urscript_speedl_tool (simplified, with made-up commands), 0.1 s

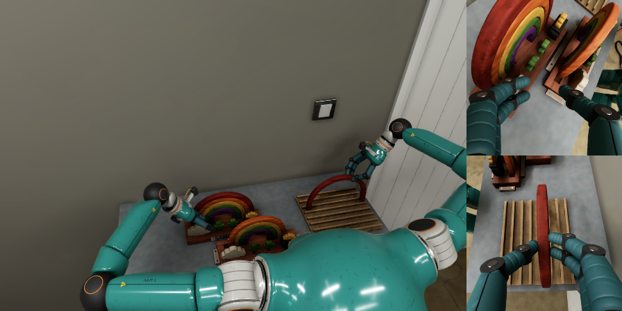R 440 861 946, -57 82 -13, -21 1 98, 11, tips 0 -15 145, 12 13 147, -12 13 146. L -103 902 755, 55 81 21, 63 -23 -75, 40, tips 0 29 146, 12 -28 147, -12 -28 147. Base. Camera 1016, 0 63 78, 100 1 0

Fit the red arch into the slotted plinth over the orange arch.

right: speedl(in_tool([0.126, -0.010, -0.060, 0.00, 0.00, 0.00]), a=5)
right: rq_move(255)
right: set_thumb([0.000, 0.000, 0.000])
right: set_index([0.000, 0.000, 0.000])
right: set_middle([0.000, 0.000, 0.000])
left: speedl(in_tool([0.000, 0.000, 0.000, 0.00, 0.00, 0.00]), a=5)
left: rq_move(174)
left: set_thumb([0.000, 0.000, 0.000])
left: set_index([0.000, 0.000, 0.000])
left: set_middle([0.000, 0.000, 0.000])
set_base([0.000, 0.000, 0.00])
